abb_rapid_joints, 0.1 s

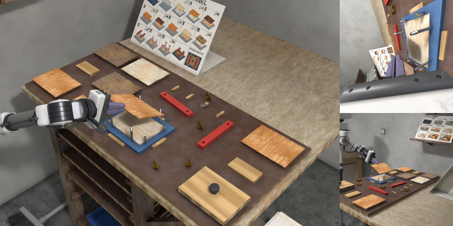R joints -52 57 91 144 -13 -78 35, 684 -196 1020, 83 -38 -41, -38 16 -91, 1. Torso joints 683. Base. Camera -219 -718 1837, 72 28 -63, 36 -93 0
MoveAbsJ [-52.5,57.3,91.1,144.5,-13.0,-78.3,34.5], vmax, fine, tool0;
g_MoveTo 1.4;
Set_torso [683.3];
Set_base [0.0,0.0,0.0];

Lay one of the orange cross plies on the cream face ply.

MoveAbsJ [-56.0,54.7,97.7,143.6,-5.8,-73.5,34.2], vmax, fine, tool0;
g_MoveTo 0.4;
Set_base [0.0,-0.1,0.0];
